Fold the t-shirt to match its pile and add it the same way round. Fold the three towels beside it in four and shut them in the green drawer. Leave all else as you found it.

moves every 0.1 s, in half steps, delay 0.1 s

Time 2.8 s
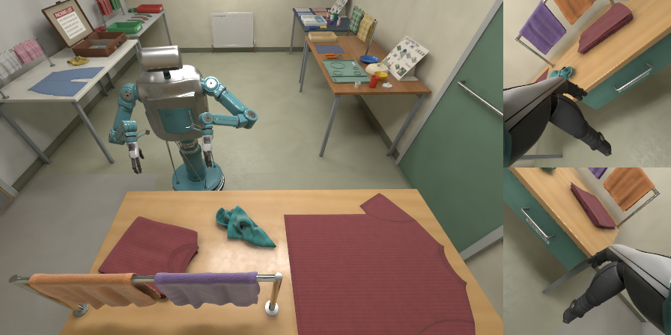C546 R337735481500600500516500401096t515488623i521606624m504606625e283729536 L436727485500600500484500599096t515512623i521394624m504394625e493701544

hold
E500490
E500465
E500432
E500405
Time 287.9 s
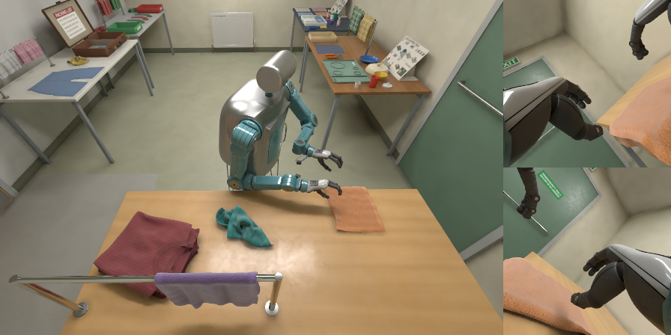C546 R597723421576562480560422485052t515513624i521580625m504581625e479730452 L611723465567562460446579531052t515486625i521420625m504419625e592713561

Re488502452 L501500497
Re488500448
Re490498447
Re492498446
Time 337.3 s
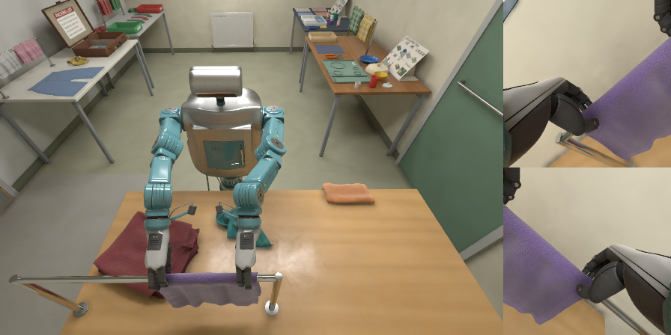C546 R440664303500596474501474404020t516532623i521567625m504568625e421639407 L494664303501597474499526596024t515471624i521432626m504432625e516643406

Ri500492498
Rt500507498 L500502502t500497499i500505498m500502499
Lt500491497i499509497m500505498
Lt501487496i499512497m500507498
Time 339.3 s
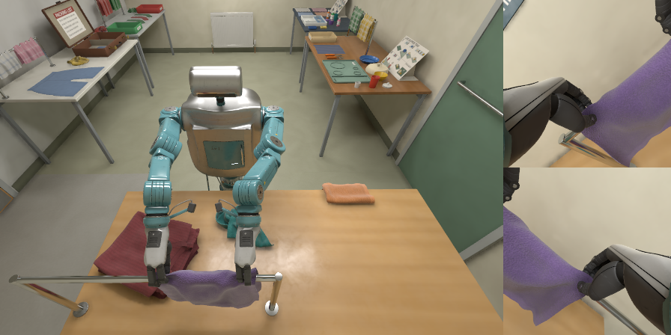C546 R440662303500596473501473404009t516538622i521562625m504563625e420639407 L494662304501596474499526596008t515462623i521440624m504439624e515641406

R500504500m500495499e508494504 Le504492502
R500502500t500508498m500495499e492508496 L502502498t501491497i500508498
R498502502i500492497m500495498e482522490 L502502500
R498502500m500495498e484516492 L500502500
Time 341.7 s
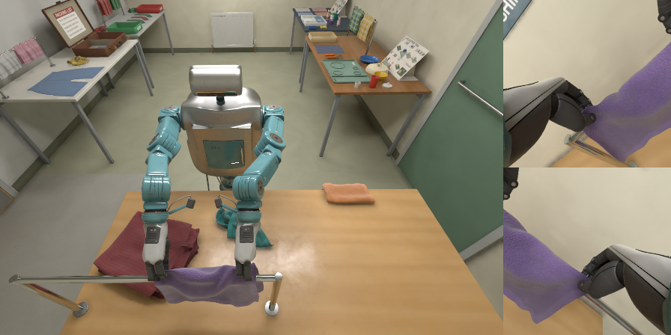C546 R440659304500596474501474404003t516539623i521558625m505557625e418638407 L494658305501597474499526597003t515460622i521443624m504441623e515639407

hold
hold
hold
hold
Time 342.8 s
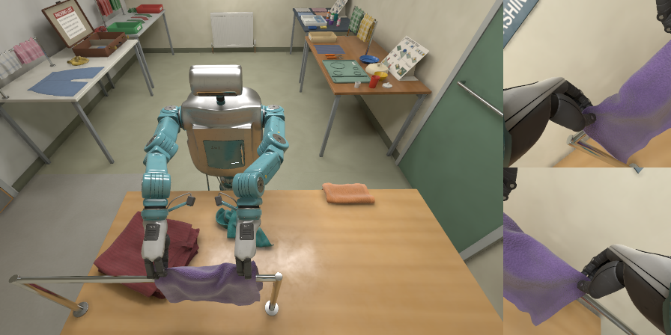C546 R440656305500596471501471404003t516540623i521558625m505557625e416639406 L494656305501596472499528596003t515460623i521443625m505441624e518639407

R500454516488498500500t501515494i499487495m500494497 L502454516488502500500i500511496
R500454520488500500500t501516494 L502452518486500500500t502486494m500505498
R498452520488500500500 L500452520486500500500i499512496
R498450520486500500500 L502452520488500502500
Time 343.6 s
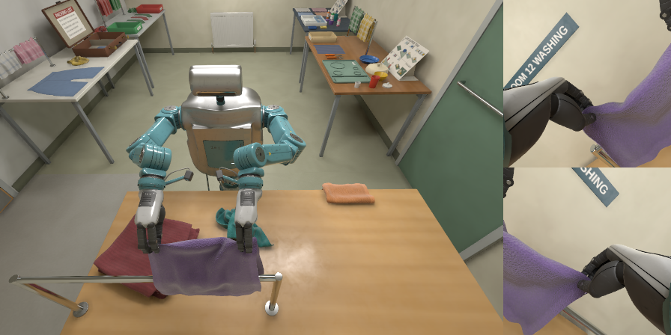C546 R439635312500589454501454411002t516540623i521559625m504557625e400640405 L495635313501589454499546589003t515460623i521443625m504442624e534639407

R500442530488500500500 L504444528488502500500e524482508
R500444532490500500500 L504444528488500500500e520476508
R500446532490500500500e478480510 L504446530490500500500
R498450532488500500500e478484508 L502450532490500500500
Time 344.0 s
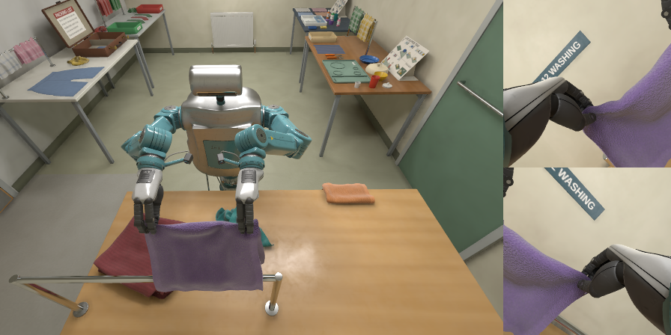C546 R439622319500584446501446416002t516541623i521559626m504557625e396638406 L495623318500584446500554584003t515460623i521443625m504442624e538635409

R498456534488500500500e484498504 L502456534488500500500
R500466534488500500500 L500464534488500500500
R498476532490498500500 L500476534490498500500
R496486530490498500500 L496486538490498500500
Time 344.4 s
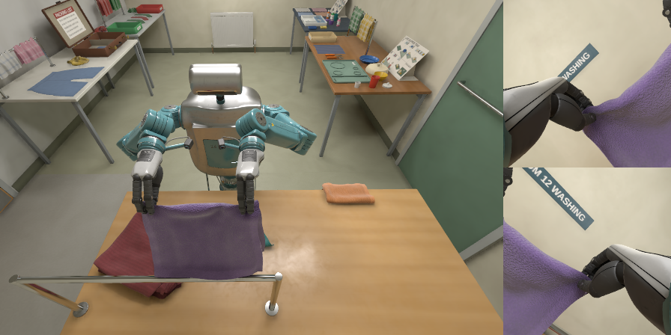C546 R439613326500579439501439421002t516541623i521559626m504557625e392636407 L496614326500579439500561579002t515460623i521443625m504442625e543633411

R494496532494494500500 L494496544494496500500
R492502536498490500500 L492502550498492500500
R492506538500488500500 L492506556500490500500
R490508536500486500500 L490510560500490500500
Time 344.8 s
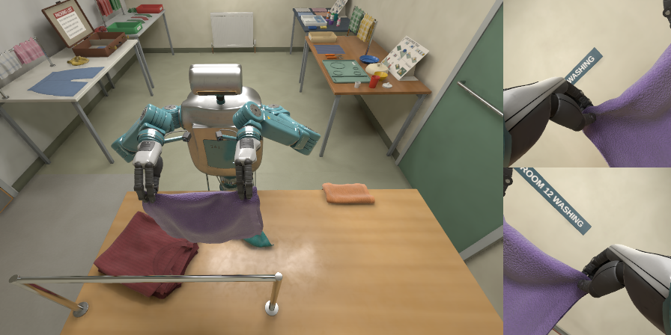C546 R438613334505576436506435424002t516541623i521559626m504557625e384640408 L494613337503576436495565576002t515460623i521443625m504442625e547634412

R490512530502486500500 L490512558502488500500
R490512524502488500500 L490512550502488500500
R492516514502488500500 L490514540502490500500
R494516506502488500500 L492516530502492498500
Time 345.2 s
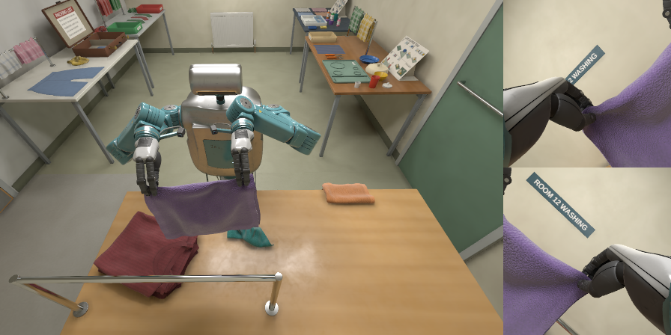C546 R436615339511577437514436424002t516541623i521559626m504557625e378644409 L492616348508577436489564576002t515460623i521443625m504442625e546633411

R494520500504488500500 L494520522504494500500
R494524498504490502500 L492524518504494500500
R492528498504490502500 L492530516504494500500
R492534498504490502500 L490534516504494500500e496508496
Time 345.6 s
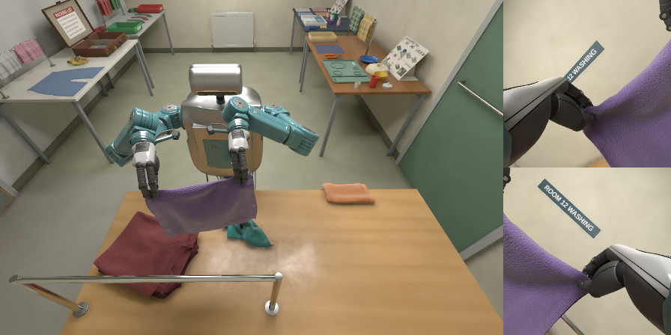C546 R435620339514579440519438424002t517541623i521559626m504557625e375646410 L491620352511578438486563577002t515460623i521443625m504442625e545634411

R492538496504490502500e478520506 L488540514504494500500e496510498
R492544492506490502500 L488542512504494500500
R492546494506492500500 L486546514504496502500
R492552494504492500500 L484552512504496502500
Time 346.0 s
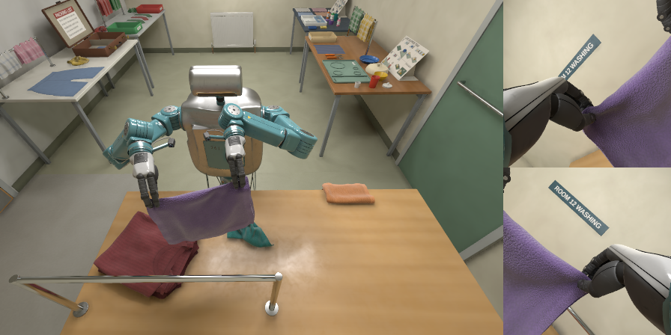C546 R433629338518581444526441423002t517541623i521559626m504557625e371651411 L488629355513579441483561578002t515460623i521443625m504442625e544636410

R492556490504490502500 L484558508504494500500
R490560488504490502500 L484560506504494500500
R490564486504490500500 L484564506504494500500
R490566484506490502500 L482566504504494500500e488524494
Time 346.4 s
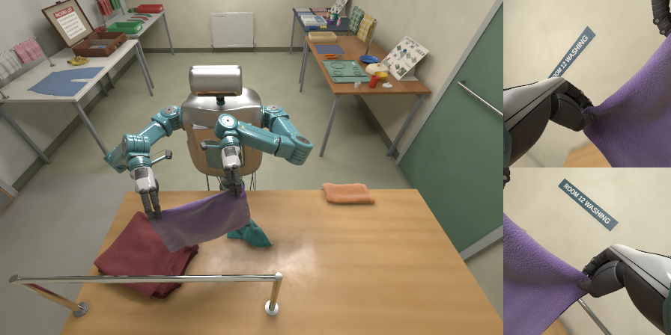C546 R432641336521583448532444424002t517541623i521559626m504557625e367659413 L485641357515581443479558578002t514460623i521443625m504442625e541643408

R492564484506492502500 L484564502504494500500e490518496
R492558484504492500500 L486558502504496502500e490516496
R494548486502494500500 L488548500e492510498
R496536488502496502500 L490534498502498500500
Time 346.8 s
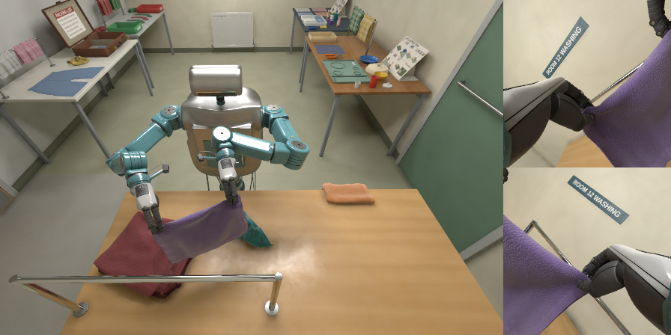C546 R430656333523585452537447424002t517540623i521559626m504556625e364667416 L481656358516583446476556579002t514460623i521443625m504442625e539648407

R498518494 L494518500
hold
hold
hold
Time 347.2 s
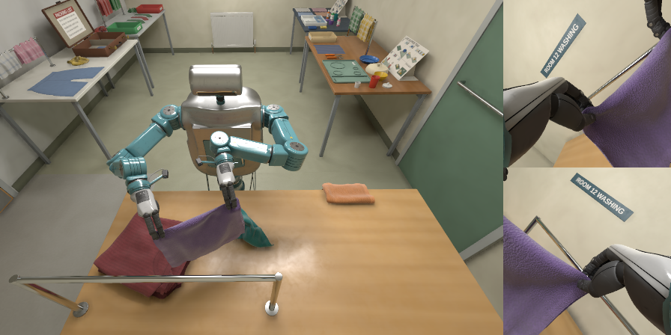C546 R430658332523585453538447424002t517540623i521559626m504556625e364668416 L481659358517583447475556579002t514460623i521443625m504442625e538649406

hold
hold
hold
hold
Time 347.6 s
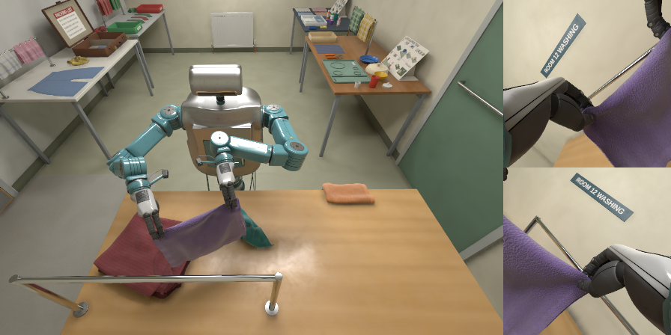C546 R429658332523585453538447424002t517540623i521559626m504556625e364668416 L481658358517583447475556579002t514460623i521443625m504442625e538649406

hold
hold
hold
B499500501
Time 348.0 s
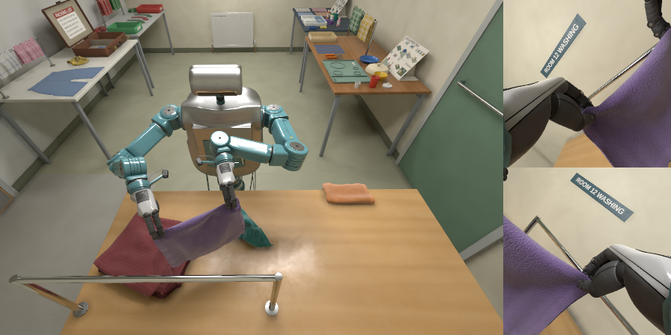C546 R430658332523585453538447424002t517540623i521559626m504556625e364668416 L481658358517583447475556579002t514460623i521443625m504442625e538649406

B499499506
B498498514
B497496523
B496495531
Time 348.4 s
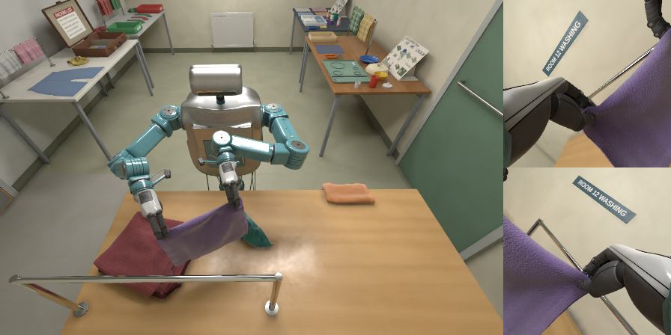C546 R435658331525585454541447426002t517540623i521559626m504556625e367668413 L485658359519583448472556578002t514460623i521444625m504442625e541649410

B495493540
B494492547
B493491554
B492490560
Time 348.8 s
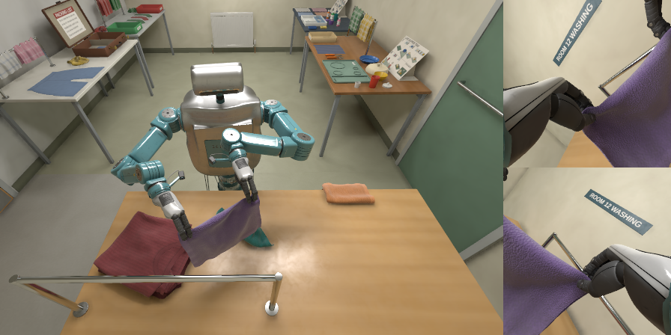C546 R456658331531585458551447432002t517540623i521559626m504556625e377668403 L501658366526583451461556573002t514460623i521444625m504442625e549649425

B492489566
B491488570
B491487574
B490487577
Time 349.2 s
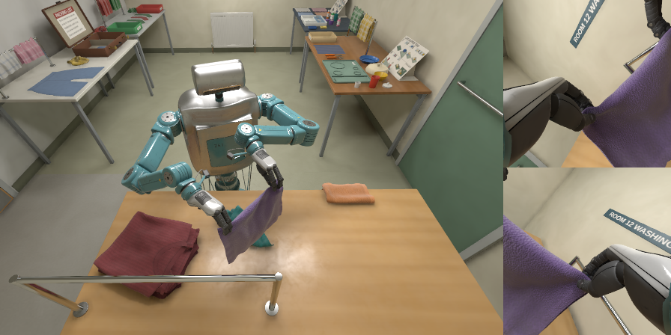C546 R483658336539585464563448443002t518540623i521559626m504556625e389668393 L521658379535583456448556565002t514460623i521444625m504442625e555649442

Ri499486495 B490486578
B490486579
B490486579
B490487578
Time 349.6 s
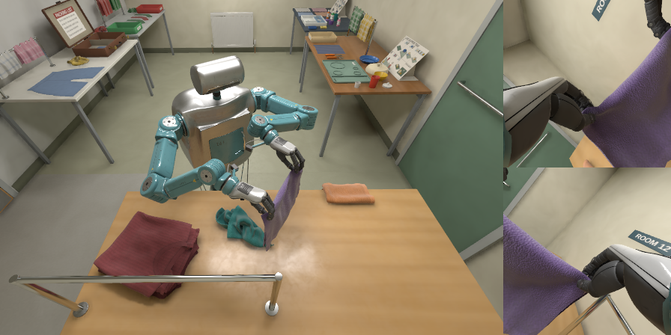C546 R519658352547585476576448462002t518540623i521559626m504556625e416668380 L544658404545583468433556548002t513460623i521444625m504442625e560649477

B491487576
B491487574
B491488570
B492489564
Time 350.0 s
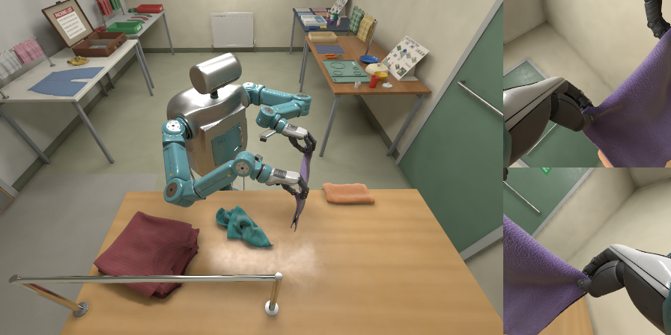C546 R542658370551585486582448479002t518540623i521559626m504556624e433668376 L557658425551583478424556534002t513460623i521444625m504442625e558649497

B493490559
L500500500 B493491553
B494492545
B495494538
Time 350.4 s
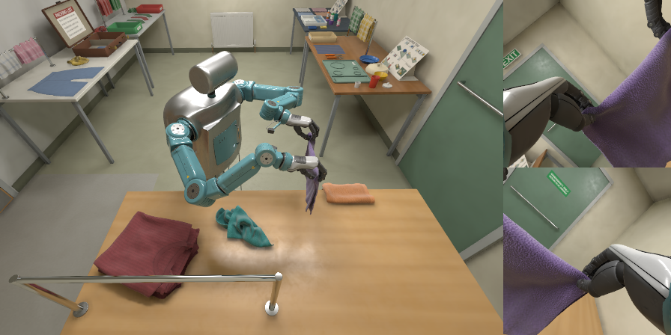C546 R559658389552585495585448494002t519540623i521559626m504556624e452668376 L563658446554583487419556520002t513460623i521444625m504441625e552649518

B496495530
B497496522
B498498513
hold
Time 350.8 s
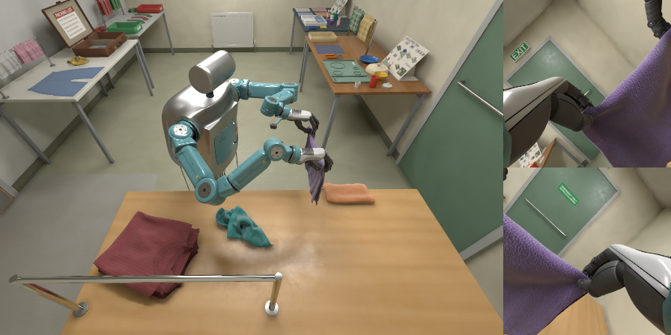C546 R566658399553585500585447501002t519541623i521559626m504556624e461668377 L565658456555583492418556513002t513460623i521444625m504441625e547649529

hold
hold
hold
hold
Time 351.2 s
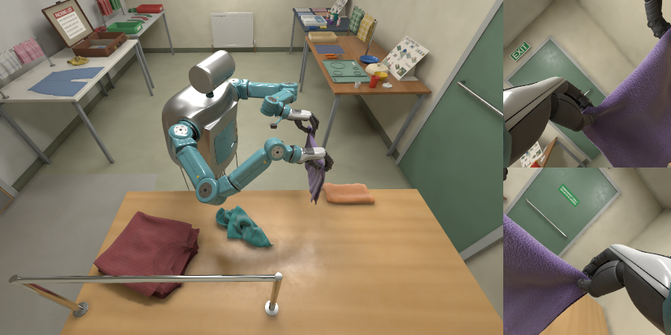C546 R566658399553585500585447501002t519541623i521559626m504556624e462668378 L565658457555583492418556513002t513460623i521444625m504441625e547649529

hold
hold
hold
hold
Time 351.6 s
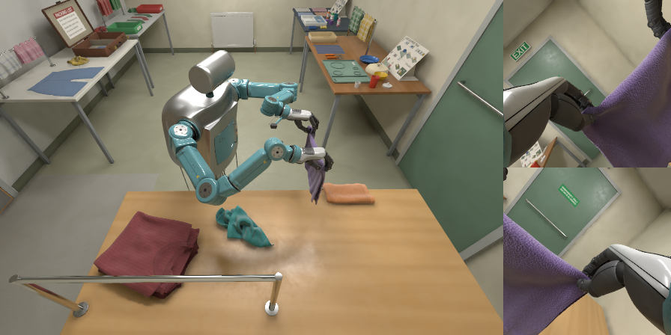C546 R566658399553585500585447501002t519541623i521559626m504556624e462668378 L565658457555583492418556513002t513460623i521444625m504441625e547649529

hold
hold
R505504497 L507504497
R512510492 L514510493
R521516488 L520516491
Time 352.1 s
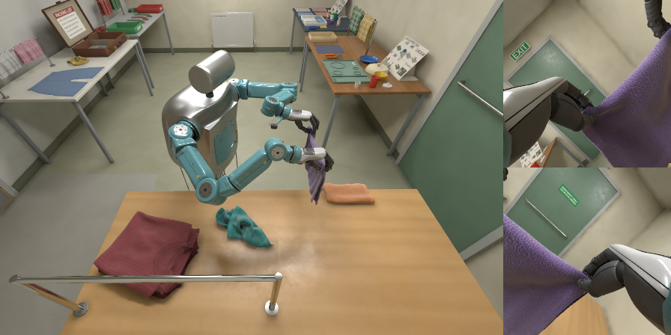C546 R567659399553585500585447501002t519541623i521559626m504556624e462668378 L566659456555583492418556513002t513460623i521444625m504441625e547649529

R524520486501500502500 L524520486
R526524485 L527524483
R527528483 L527528483
R527530483 L528528484
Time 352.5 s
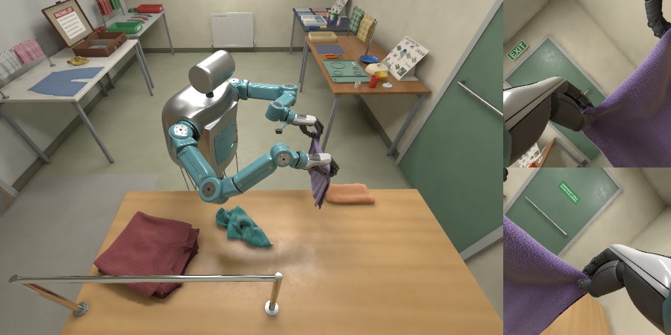C546 R573664395552586500586448501002t519540623i521559626m504556624e465669380 L572664453555583492418556513002t513460623i521444625m504441625e547652529

R527530483499500503500 L528528484
R525530483 L525530483
R524530484 L523532483
R522532485 L521532483e498510496
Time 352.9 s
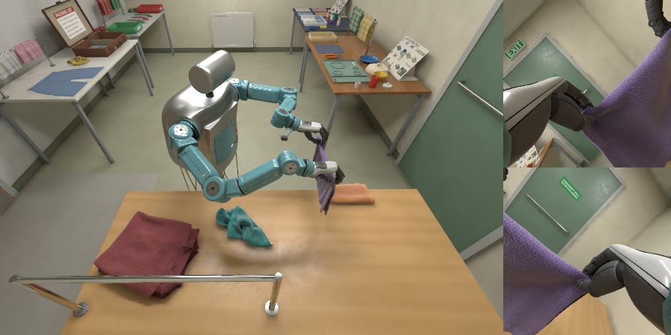C546 R578670392551586500586449501002t519540623i521559626m504556624e467670382 L578670450555583492418556513002t513460623i521444625m504441625e546655528

R521532483501500502500 L522530485
R521534483 L522532485
R524534484 L521536483499502498500
R521536483 L521536483
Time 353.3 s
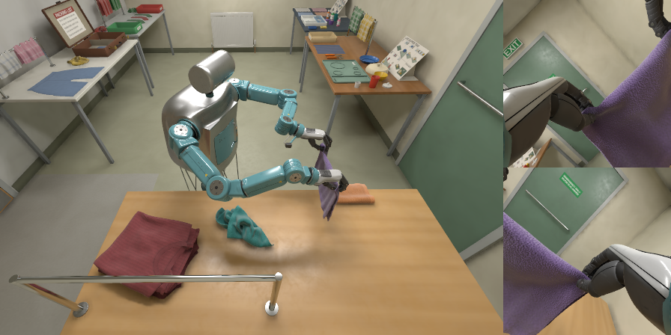C546 R583677389550587501587450501002t519540623i521559626m504556624e470671384 L582677446555583492418556513002t513460623i521444625m504441625e546658526

R517536485 L517536485499502498500
R512538488 L513538490498502496500
R506538493 L505540496
R496540497 L495540498498500496500
